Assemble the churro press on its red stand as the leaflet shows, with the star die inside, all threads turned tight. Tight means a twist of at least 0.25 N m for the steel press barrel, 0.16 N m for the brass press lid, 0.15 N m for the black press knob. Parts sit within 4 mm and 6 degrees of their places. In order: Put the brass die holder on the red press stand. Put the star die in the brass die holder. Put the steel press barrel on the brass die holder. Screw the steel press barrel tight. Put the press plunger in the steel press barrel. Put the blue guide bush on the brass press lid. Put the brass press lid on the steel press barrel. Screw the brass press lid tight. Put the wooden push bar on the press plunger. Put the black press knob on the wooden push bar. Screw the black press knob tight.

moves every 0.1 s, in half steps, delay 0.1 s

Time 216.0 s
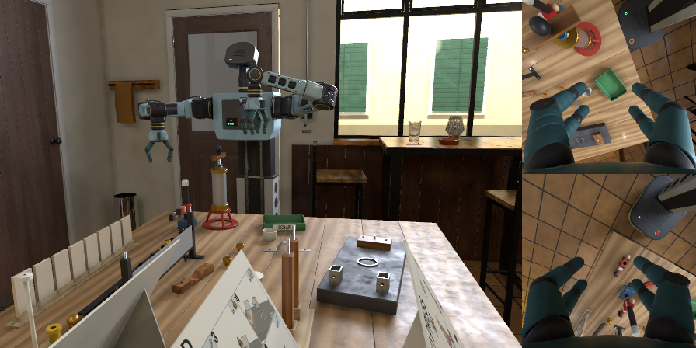C511 R383565706500600500596500529066t519459631i519541631m481541631r481459631e354512777 L494531664499600500560501580060t519538631i519462631m481462631r481538631e567498677

hold
hold
hold
hold
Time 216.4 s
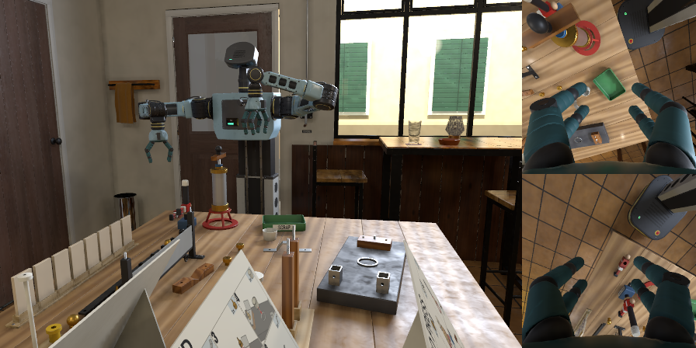C511 R383565706500600500596500529066t519459631i519541631m481541631r481459631e354512777 L494531664500600500560500580060t519538631i519462631m481462631r481538631e567498677

hold
hold
hold
hold
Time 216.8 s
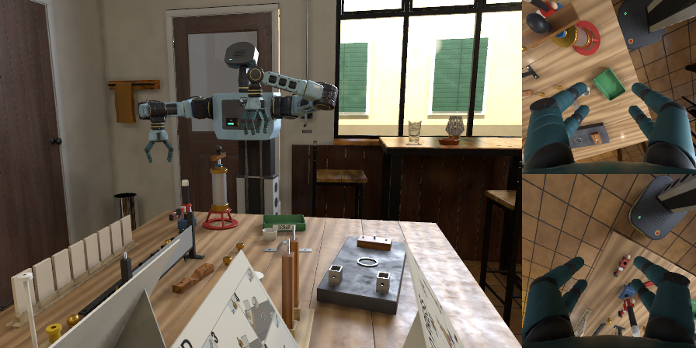C511 R383565706500600500596500529066t519459631i519541631m481541631r481459631e354512777 L494531664500600500560500580060t519538631i519462631m481462631r481538631e567498677

done
